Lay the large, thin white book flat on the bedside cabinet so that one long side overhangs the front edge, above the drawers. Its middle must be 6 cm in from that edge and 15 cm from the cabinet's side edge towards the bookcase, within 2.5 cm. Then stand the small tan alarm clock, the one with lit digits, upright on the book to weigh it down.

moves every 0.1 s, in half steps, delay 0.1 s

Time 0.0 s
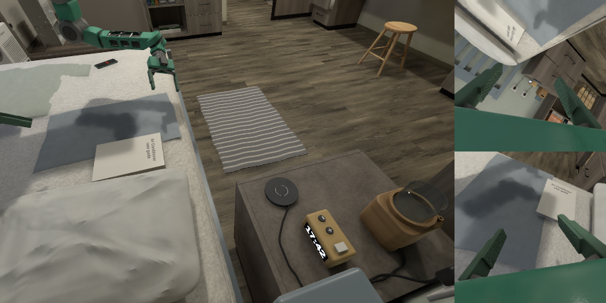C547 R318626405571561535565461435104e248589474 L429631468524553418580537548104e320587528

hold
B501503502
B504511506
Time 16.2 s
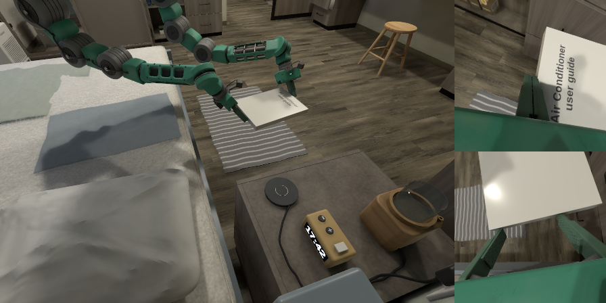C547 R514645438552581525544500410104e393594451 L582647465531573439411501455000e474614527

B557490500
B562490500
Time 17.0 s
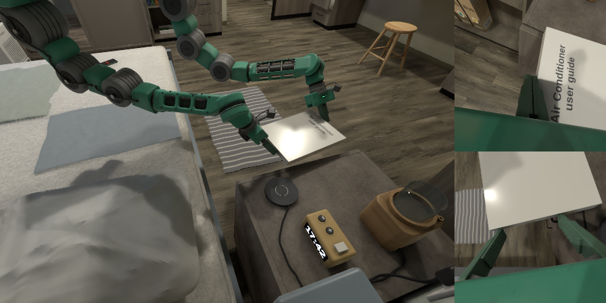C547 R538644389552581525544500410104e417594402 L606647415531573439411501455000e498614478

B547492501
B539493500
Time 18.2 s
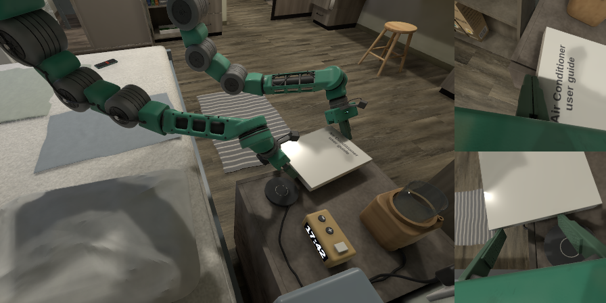C547 R548644369552581525544500410104e426594384 L616647395531573439411501455000e506614460

hold
hold
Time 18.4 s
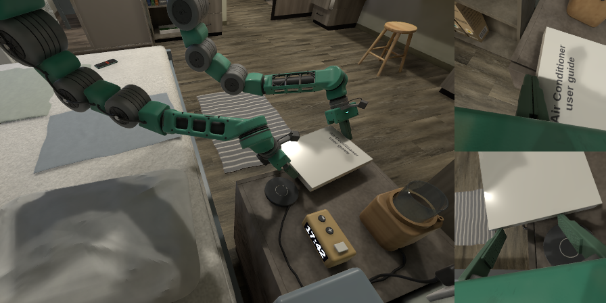C547 R548644369552581525544500410104e426594384 L616647395531573439411501455000e506614460

hold
R526486510 L493502483499506502500
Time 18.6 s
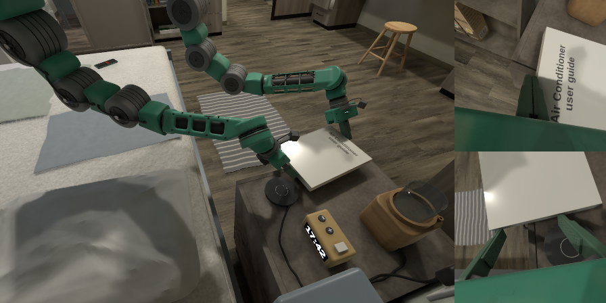C547 R548644369552581525544500410104e426594384 L616647395531573439411501455000e506614460

R533488510504504493500 L500504479
R543490508504508493500 L515504468499510502500
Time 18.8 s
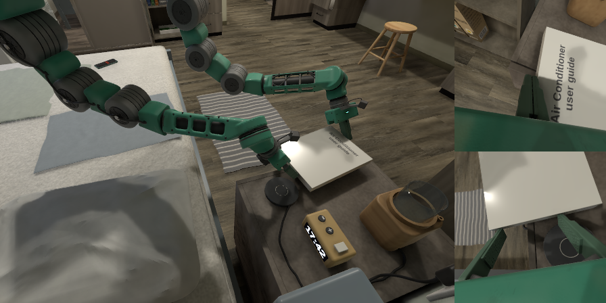C547 R549644369552581525543500410104e427593384 L616647395531573439410501456000e508613459

R554488505504510490500 L526506459497514503500
R564488503504514490500 L536506449497518503500
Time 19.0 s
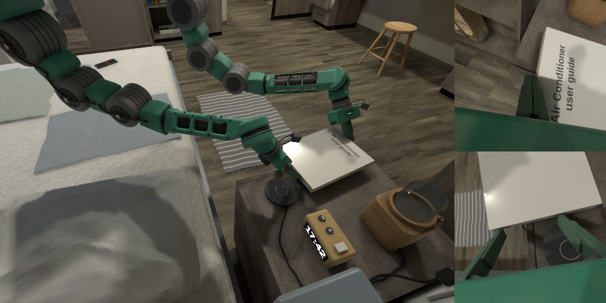C547 R551645368553582524541500409104e429591384 L620648392529573439409501458000e513610458

R567490503502514491500 L540508448499518502500
R563492504502514491500 L534510452499516502500
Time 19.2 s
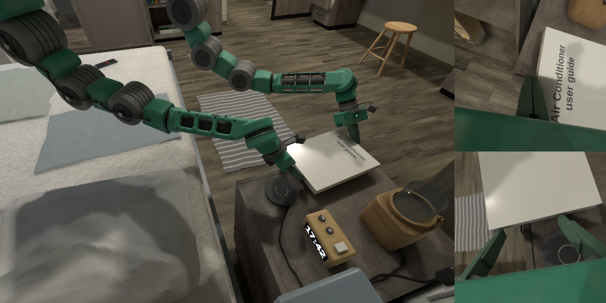C547 R555646368554581521536500407104e432588383 L625648388526573437407501463000e520604455

R554494505504510490500 L523516462500512503500
R539496507504506490500 L505522473499510504500
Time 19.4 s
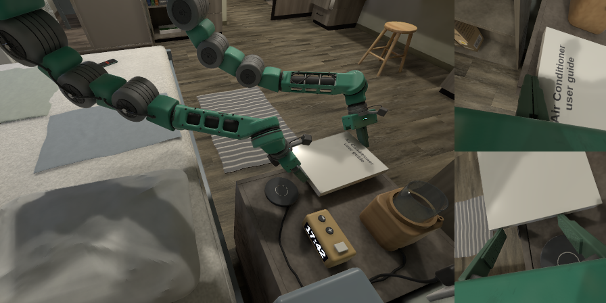C547 R560647367555582518532500405104e435586383 L630648384524573436406501467000e526598453

R529498507502504491500 L493524481
R523500510 L486526488
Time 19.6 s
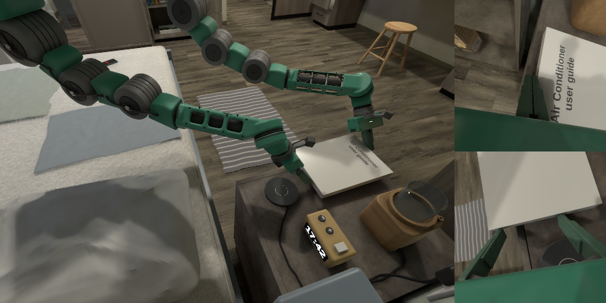C547 R561649367555581518530500405104e437585383 L632650383522573435405501469000e528596452

R522500508 L485526490
R522496508 L484524491
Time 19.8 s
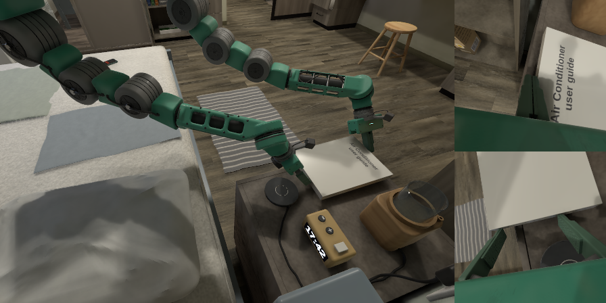C547 R561651367555582517530500404104e437584383 L632652383522573435405501469000e529595452

R522494508 L485520490
R522490508 L485518490
